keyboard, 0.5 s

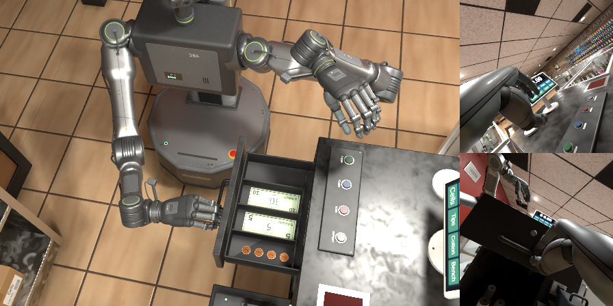R -108 1269 494, 83 56 1, 56 -82 -11, 0, tips 18 47 146, 20 62 148, 5 60 148, -14 68 144, -33 60 130. L 248 1002 596, 36 64 -68, -30 77 56, 50, tips 18 -22 148, 25 -89 149, 5 -89 149, -15 -90 145, -32 -92 130. Camera 2118, -5 88 47, 100 6 0

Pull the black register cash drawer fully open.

R> a23 w6 L> w1
